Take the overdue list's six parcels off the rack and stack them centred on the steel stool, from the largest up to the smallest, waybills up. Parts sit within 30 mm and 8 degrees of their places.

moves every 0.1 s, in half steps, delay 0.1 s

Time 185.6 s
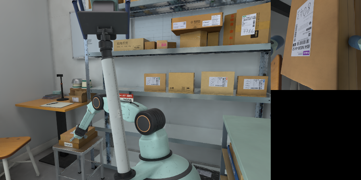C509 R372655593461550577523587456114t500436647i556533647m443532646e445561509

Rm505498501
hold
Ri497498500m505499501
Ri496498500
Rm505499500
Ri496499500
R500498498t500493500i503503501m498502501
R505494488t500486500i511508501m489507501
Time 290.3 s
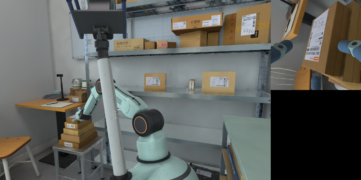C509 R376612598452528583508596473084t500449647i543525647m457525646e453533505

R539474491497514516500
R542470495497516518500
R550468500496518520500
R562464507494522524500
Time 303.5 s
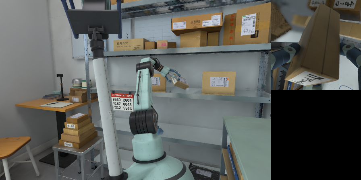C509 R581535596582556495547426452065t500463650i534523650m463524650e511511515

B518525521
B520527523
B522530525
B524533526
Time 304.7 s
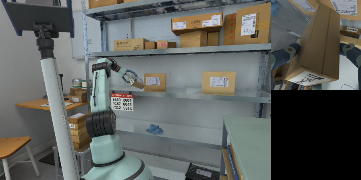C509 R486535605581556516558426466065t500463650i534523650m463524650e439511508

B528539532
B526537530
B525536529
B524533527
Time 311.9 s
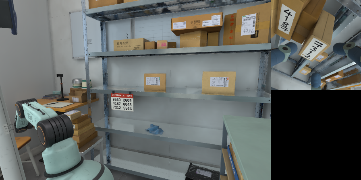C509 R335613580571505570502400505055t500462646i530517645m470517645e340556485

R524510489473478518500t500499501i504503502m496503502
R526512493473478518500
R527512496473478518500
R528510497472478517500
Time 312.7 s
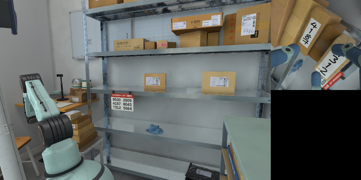C509 R346619579537548579518412545058t500463646i532519647m468519647e355522481

R521500519487490508500
R515494524492494504500
R513490531
R514484536
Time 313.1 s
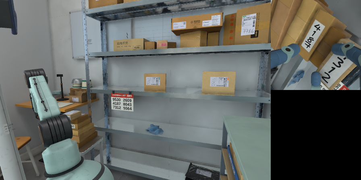C509 R350619583529557577520418553058t500463646i532519647m468519647e360519483

R517482540
R517482543
R517484543
R517484543
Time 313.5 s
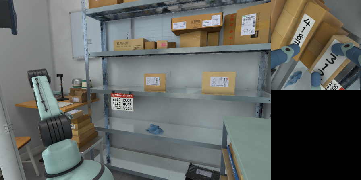C509 R353615591529557577520418553058t500463646i532518647m468518647e363520486

R513488538
R510492528
R506498513
hold
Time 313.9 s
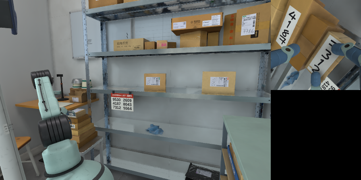C509 R356613598529557577520418553058t500463646i532518647m468518647e364522488

R500500500
hold
Rt500494500i505503500m495503500
R498498489t500482500i515509500m485509500
R497498476500502500500t500472500i525515500m475515500
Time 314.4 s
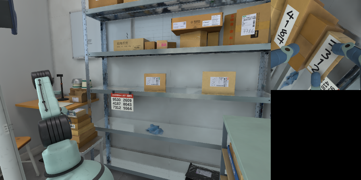C509 R356613598529557577520418553069t500456647i537521647m463521647e364521488

R498494470503504499500t500465500i532518500m468518500
R504490472503504499500t500472500i525515500m475515500
R518482476503506499500t500485500i516509499m484509499
R532476481503510499500t500494500
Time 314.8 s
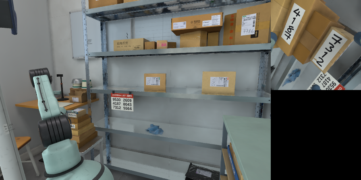C509 R357610592532555577521417551142t500420647i569540647m431540647e364517484

R549470484503514499500t500496499i502501499
R565466488504516498500t500497499
R579464490504518498500t500499500
R588466491501520498500t500501500
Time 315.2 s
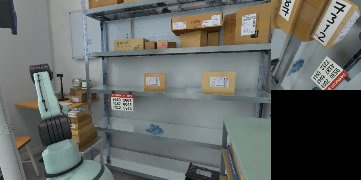C509 R371603588541553575526415546142t500417646i571541647m429541647e368511481

R599464492501522498500
R609460491503524499500
R616458488503526499500
R618454485503528499500
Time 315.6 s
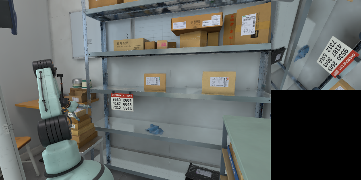C509 R394595585553551567533414539142t500418647i571541646m429541647e376505479

R616454481501526498500
R618454478501526498500
R610456479503524499500
R598462479504522498500
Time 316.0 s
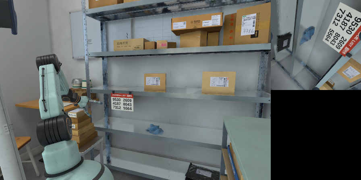C509 R419585580565550557539414532142t500418647i571541646m429541647e383499476

R573470481504516498500
R544480488501510498500
R521490494
hold
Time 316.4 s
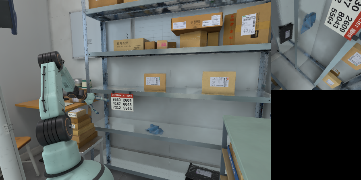C509 R431580577570549552541413527142t500418647i571541646m429541647e386497474

hold
hold
hold
hold
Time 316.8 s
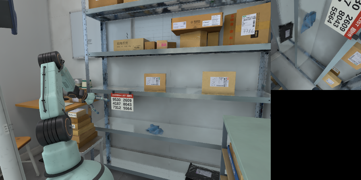C509 R431580577570549552541413527142t500418647i571541646m429541647e386497474

hold
hold
hold
hold
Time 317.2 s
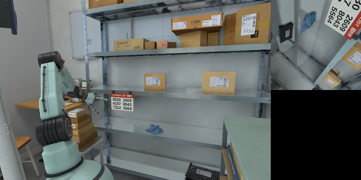C509 R430580577570549552541413527142t500418647i571541646m429541647e386497474

done
